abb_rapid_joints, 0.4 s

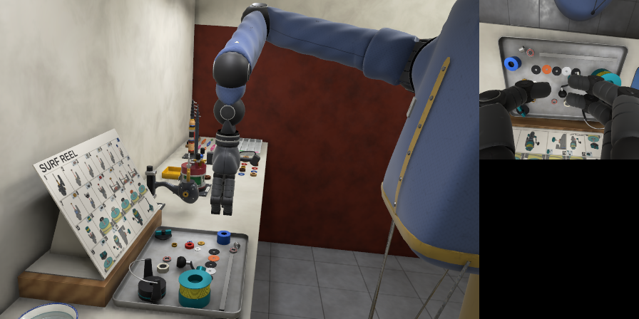R joints 105 31 -113 129 -71 0 88, 562 -97 179, 0 -1 -100, -12 99 -1, 22, tips 0 -23 159, 15 22 160, -15 22 160. Torso joints 728. Base. Camera 376 808 578, 16 -95 -27, -98 -18 7
MoveAbsJ [104.5,30.9,-113.3,129.0,-70.6,-0.2,88.5], vmax, fine, tool0;
g_MoveTo 22.5;
Set_thumb [0.0,-23.3,158.8];
Set_index [15.2,21.7,160.0];
Set_middle [-15.2,21.6,160.1];
Set_torso [727.7];
Set_base [0.0,0.0,0.0];

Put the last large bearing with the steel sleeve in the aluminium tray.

MoveAbsJ [104.4,30.9,-113.3,128.9,-70.5,-0.2,88.4], vmax, fine, tool0;
g_MoveTo 25.8;
Set_thumb [0.0,-25.3,161.8];
Set_index [15.2,24.7,163.0];
Set_middle [-15.2,24.6,163.1];
Set_base [0.1,0.1,0.0];
